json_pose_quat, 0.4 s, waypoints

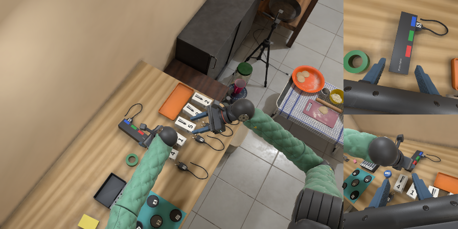R 529 -477 247, 73 41 -56, 50 -86 3, 49. L 719 -408 62, 52 -12 -84, -23 -97 0, 66. Camera 428 88 1411, 16 -43 -89, -91 -42 5
{"right": {"position": [0.529, -0.477, 0.247], "rotation": [0.111, -0.850, -0.236, -0.458], "gripper": 0.049}, "left": {"position": [0.719, -0.408, 0.062], "rotation": [0.031, 0.954, -0.109, 0.277], "gripper": 0.066}}

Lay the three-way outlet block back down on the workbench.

{"left": {"position": [0.704, -0.405, 0.114], "rotation": [0.030, 0.954, -0.109, 0.277]}}
